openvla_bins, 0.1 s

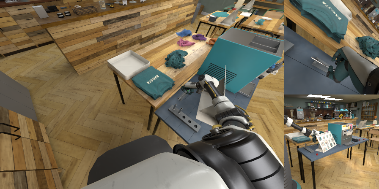R 383 -16 840, -1 60 80, -68 -59 43, 8, tips 17 30 106, 18 64 107, 6 43 74, -10 40 66, -21 39 60. Base. Head -20 52. Camera 1450, 1 -60 -80

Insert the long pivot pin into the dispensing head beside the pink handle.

127 131 135 128 128 128 22 128 128 128 128 128 128 128 128 128 128 128 128 128 128 128 128 128 128 128 128
